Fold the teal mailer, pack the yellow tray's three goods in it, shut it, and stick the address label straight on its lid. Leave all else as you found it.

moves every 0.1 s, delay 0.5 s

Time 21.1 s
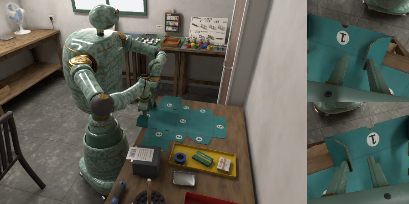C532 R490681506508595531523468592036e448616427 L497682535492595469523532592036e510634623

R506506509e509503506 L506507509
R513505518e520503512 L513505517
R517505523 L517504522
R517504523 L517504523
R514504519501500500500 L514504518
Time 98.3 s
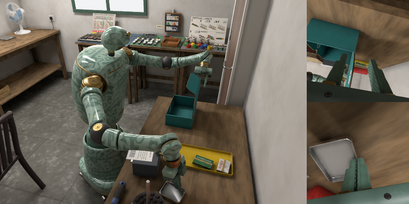C532 R527693393521597488548500588002e445646419 L575667561478567429596502473040e522652625

R506499513500492500500
hold
hold
hold
R499499500500500500522
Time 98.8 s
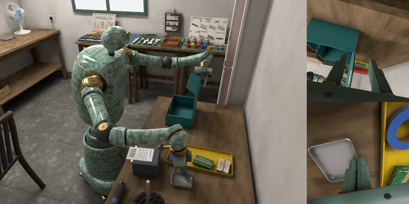C532 R536693410524597495516501599002e450647422 L575667562478567429596502473040e522652625

hold
hold
hold
hold
hold
R499489499500501500500
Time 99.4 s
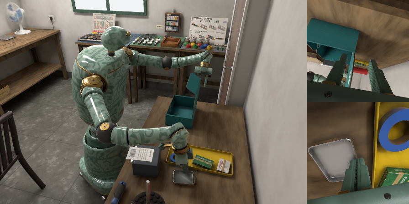C532 R536693412524597496512501599010e451647422 L575667562478567429596502473040e522652625

R499469497499503499500
R499462490497509497500
R497472479493519494500
R495485470490526493500
R494492467489528492500
R494494468489528492500
R493495468489528491500
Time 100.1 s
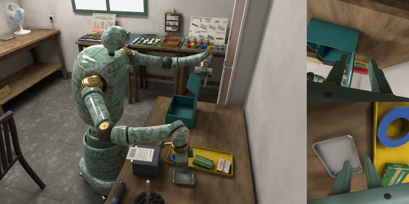C532 R536688411524597495514501599024e451645422 L575667561478567429596502473040e522652625

R493495468489529491500
R492495468489529492500
R492495469489528492500
R491494469489528491500
R491494470489528491500
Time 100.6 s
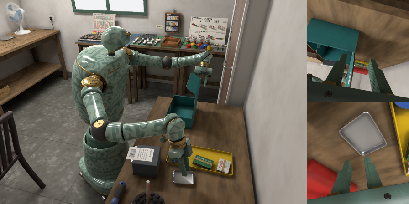C532 R534679397529591469555511583024e447642420 L575667562478567429596502473040e522652625

R490494469489529492500
R490494470489529492500
R490494471489529492500e524499513
R492495478491522494500e520497511
R496497490495511497500e510499507
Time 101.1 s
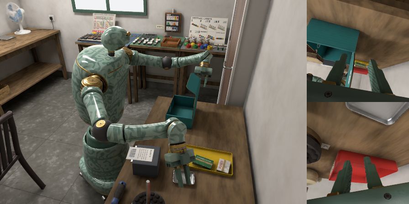C532 R530677380518578440590511541024e449642420 L575667562478567429596502473040e522652625

R498499498e502501502
Re499499500
hold
hold
hold
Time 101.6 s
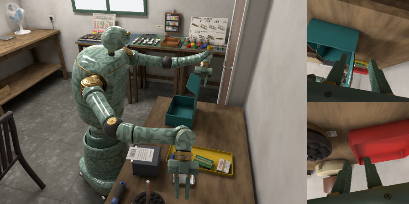C532 R526674365493565424600501492024e459642426 L575667562478567429596502473040e522652625

R498509494
R496518488
R495523485
R495522486500501500500
R497518486
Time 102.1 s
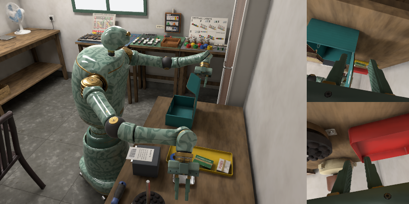C532 R525674364492564424599500489024e460642426 L575667562478567429596502473040e522652625

R498513487
R498506492
hold
hold
hold
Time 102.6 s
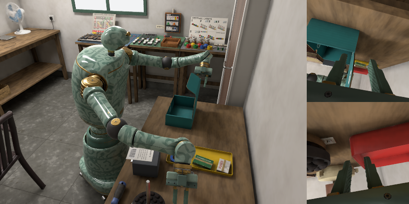C532 R523684358491564424599500488024e461645427 L575667562478567429596502473040e522652625

R500501500500500500476
hold
R500501501
hold
hold
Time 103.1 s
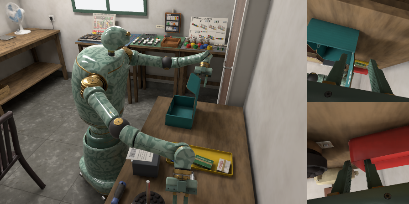C532 R523687355491564424599500488024e463646429 L575667562478567429596502473040e522652625

R499500501
R502500509500502500500
R505500517500504500500
R508500522500504500500
R509500523500504500500
R509500523500504500500
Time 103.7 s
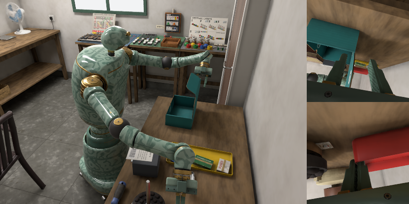C532 R523687355491564424599500489002e463646429 L575667562478567429596502473040e522652625

R508500523500504500500
R508500523500504500500
R508499521500504500500
R505499513
R502499506
